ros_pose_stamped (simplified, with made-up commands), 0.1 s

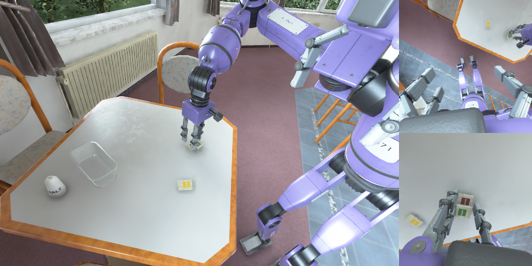R 426 -391 832, -1 1 -100, -94 -35 1, 42. L 412 -30 1210, 1 0 -100, 0 -100 0, 128. Camera 717 93 1347, -41 -64 -65, -89 44 13
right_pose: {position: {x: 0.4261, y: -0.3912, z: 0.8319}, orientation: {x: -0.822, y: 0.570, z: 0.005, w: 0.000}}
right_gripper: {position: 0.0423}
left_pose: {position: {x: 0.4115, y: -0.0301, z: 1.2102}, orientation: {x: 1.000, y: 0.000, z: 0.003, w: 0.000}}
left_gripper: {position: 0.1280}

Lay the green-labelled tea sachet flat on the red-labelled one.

right_pose: {position: {x: 0.4353, y: -0.4056, z: 0.8223}, orientation: {x: -0.822, y: 0.569, z: 0.004, w: 0.000}}
right_gripper: {position: 0.0406}
left_pose: {position: {x: 0.4118, y: -0.0304, z: 1.2102}, orientation: {x: 1.000, y: 0.000, z: 0.003, w: 0.000}}
